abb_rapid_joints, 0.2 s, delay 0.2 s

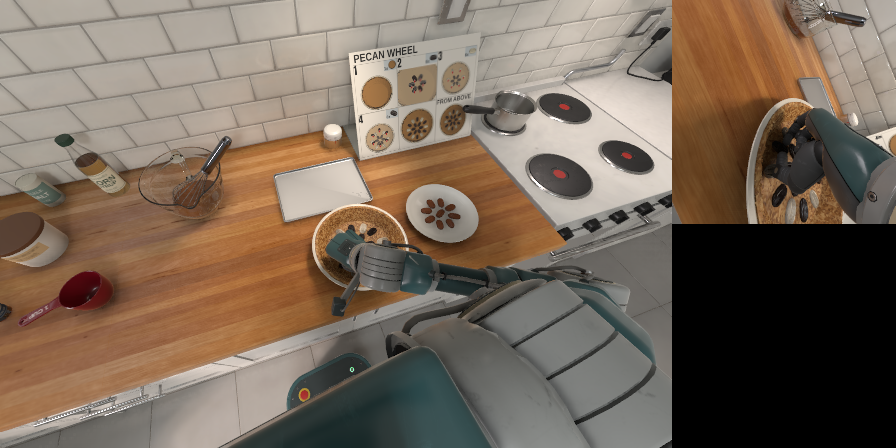R joints -8 53 -35 140 4 -71 33, 340 -161 14, 9 -22 -97, 92 39 0, 4, tips 18 33 107, 18 59 108, 6 44 64, -10 41 58, -22 41 53. Torso joints 819. Base. Head -24 58. Camera 114 -33 616, 48 -21 -85, -41 -91 0
MoveAbsJ [-7.9,53.5,-35.1,139.8,3.7,-71.0,33.0], vmax, fine, tool0;
g_MoveTo 4.1;
Set_thumb [17.8,32.6,106.7];
Set_index [18.4,59.2,108.1];
Set_middle [6.5,44.3,64.3];
Set_ring [-10.1,41.5,57.8];
Set_little [-21.5,41.1,52.7];
Set_torso [819.3];
Set_base [0.0,0.0,0.0];
Set_head [-24.4,58.2];

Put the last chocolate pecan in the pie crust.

MoveAbsJ [-7.4,54.0,-34.5,140.7,4.8,-71.8,32.9], vmax, fine, tool0;
g_MoveTo 12.2;
Set_thumb [17.7,28.0,106.8];
Set_index [17.4,65.8,108.0];
Set_middle [6.5,44.3,70.3];
Set_ring [-10.0,38.7,60.9];
Set_little [-20.5,39.0,55.7];
Set_base [0.1,0.1,0.0];
